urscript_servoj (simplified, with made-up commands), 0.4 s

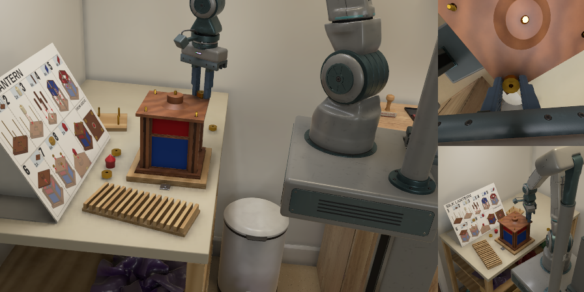R joints 34 16 21 130 -9 36 -75, 414 -99 192, 0 0 -100, 93 -38 0, 25. Torso joints 550. Base. Camera 171 1045 619, 14 -89 -44, -98 -20 8
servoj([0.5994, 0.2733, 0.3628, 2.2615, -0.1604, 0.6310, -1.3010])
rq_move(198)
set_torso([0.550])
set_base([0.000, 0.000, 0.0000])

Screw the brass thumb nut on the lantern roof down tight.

servoj([0.4132, 0.2602, 0.1543, 2.2622, -0.0639, 0.6225, -0.4133])
rq_move(254)
set_base([0.000, 0.000, -0.0002])
